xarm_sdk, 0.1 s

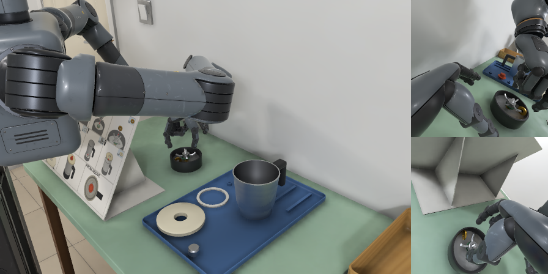R 408 136 83, -4 -8 -100, -83 56 -1, 36, tips 17 12 124, 27 84 125, 6 44 75, -13 40 67. L 455 246 67, -27 -79 -55, -92 38 -9, 96, tips 17 13 122, 29 -106 123, 6 -107 125, -13 -40 67. Base. Camera 140 -845 618, 29 84 -45, 94 -35 -4
right.set_servo_cartesian([408.1, 136.0, 83.0, -179.3, -5.1, -124.3])
right.set_gripper_position(318)
right.move_thumb(17.2, 11.5, 123.9)
right.move_index(26.9, 84.0, 124.9)
right.move_middle(5.6, 43.9, 75.0)
right.move_ring(-13.1, 40.0, 66.8)
left.set_servo_cartesian([455.1, 246.1, 66.9, -171.0, -56.0, -119.9])
left.set_gripper_position(850)
left.move_thumb(16.9, 12.9, 121.9)
left.move_index(29.1, -106.0, 123.5)
left.move_middle(5.6, -106.9, 124.6)
left.move_ring(-13.1, -40.2, 66.7)
base.move(0.0, 0.0, 0.0)

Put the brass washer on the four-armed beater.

right.set_servo_cartesian([402.7, 130.9, 79.5, -179.7, -8.1, -142.5])
right.set_gripper_position(176)
right.move_thumb(17.2, 22.4, 123.9)
right.move_index(25.9, 72.0, 124.9)
right.move_middle(5.6, 44.0, 74.5)
right.move_ring(-13.5, 40.0, 66.2)
left.set_servo_cartesian([455.1, 246.1, 67.2, -171.0, -56.0, -119.9])
left.move_thumb(16.8, 12.6, 122.0)
left.move_index(29.1, -105.9, 123.5)
left.move_ring(-12.9, -40.2, 66.6)
base.move(0.1, 0.0, 0.0)
